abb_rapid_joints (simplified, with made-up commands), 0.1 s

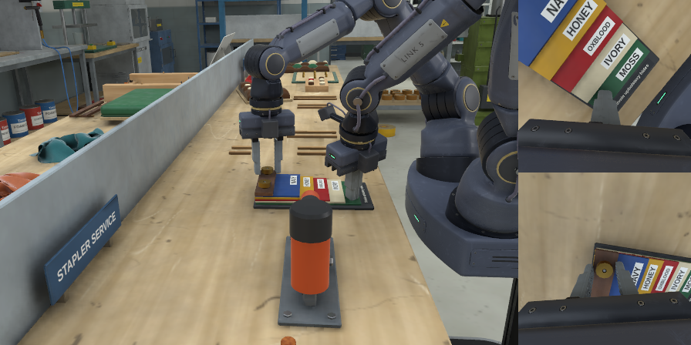R joints -41 53 -13 71 -7 68 110, 502 63 51, 0 0 -100, -96 -27 0, 34. L joints -9 11 -1 129 -7 40 -41, 327 139 27, 1 -26 -96, -82 -56 14, 0. Torso joints 442. Base. Camera 415 1030 388, 10 -94 -34, -99 -10 -2
T_ROB_R: MoveAbsJ [-40.6,53.3,-12.7,70.6,-7.2,67.7,109.6], v10, fine, tool0;
T_ROB_R: g_MoveTo 33.7;
T_ROB_L: MoveAbsJ [-8.8,11.2,-0.6,129.0,-7.5,39.8,-41.0], v10, fine, tool0;
T_ROB_L: g_MoveTo 0.0;
Set_torso [442.0];
Set_base [0.0,0.0,0.0];

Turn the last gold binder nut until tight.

T_ROB_R: MoveAbsJ [-36.7,52.8,-5.7,70.6,-13.1,68.4,81.7], v300, fine, tool0;
T_ROB_L: MoveAbsJ [-8.6,12.0,-0.7,129.4,-7.6,39.0,-41.2], v40, fine, tool0;
T_ROB_L: g_MoveTo 0.2;
Set_base [0.0,0.2,0.0];
